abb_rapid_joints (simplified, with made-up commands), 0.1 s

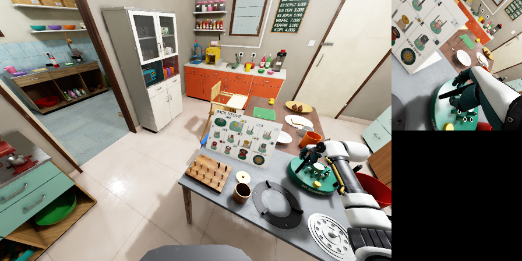R joints 23 50 73 46 -64 -5, 504 -594 160, 0 -3 -100, 99 -16 1, 25, tips 15 27 124, 24 67 125, 6 67 125, -10 41 61, -22 40 56. Torso joints 413. Base. Head -1 39. Camera 80 -8 727, 77 -1 -64, -2 -100 0
MoveAbsJ [23.0,49.6,73.5,46.5,-63.9,-4.5], v10, fine, tool0;
g_MoveTo 25.5;
Set_thumb [14.9,26.5,123.9];
Set_index [24.1,67.0,125.5];
Set_middle [6.4,67.0,125.0];
Set_ring [-9.8,40.6,61.4];
Set_little [-21.8,40.0,55.7];
Set_torso [413.3];
Set_base [0.0,0.0,0.0];
Set_head [-0.9,39.0];

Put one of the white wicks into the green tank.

g_MoveTo 25.3;
Set_thumb [14.6,26.9,123.9];
Set_index [24.1,67.1,125.5];
Set_middle [6.4,66.7,125.0];
Set_ring [-9.8,40.6,63.4];
Set_little [-21.0,38.2,57.8];
Set_base [0.0,-0.1,0.0];
